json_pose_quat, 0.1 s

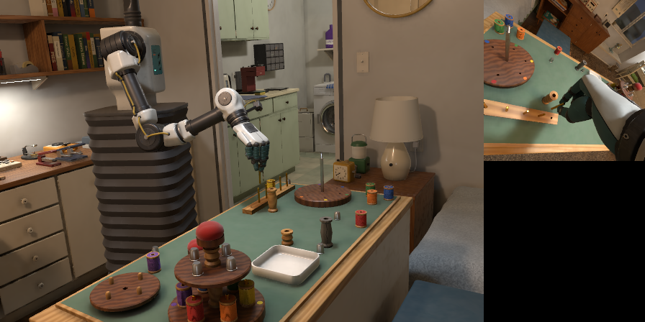R 517 -348 142, -1 1 -100, 78 -62 -1, 0, tips 15 37 124, 16 54 126, 6 44 70, -10 41 63, -21 40 56. Base. Camera 750 -1613 479, -21 95 -24, 98 20 -7
{"arm": {"position": [0.517, -0.348, 0.142], "rotation": [0.004, -0.900, -0.436, 0.002], "gripper": 0.000, "thumb": [0.015, 0.037, 0.124], "index": [0.016, 0.054, 0.126], "middle": [0.006, 0.044, 0.070], "ring": [-0.010, 0.041, 0.063], "little": [-0.021, 0.040, 0.056]}, "base": [0.000, 0.000, 0.000]}

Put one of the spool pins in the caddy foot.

{"arm": {"position": [0.552, -0.316, 0.149], "rotation": [0.003, -0.918, -0.396, 0.002], "thumb": [0.015, 0.040, 0.123], "index": [0.017, 0.050, 0.125]}}
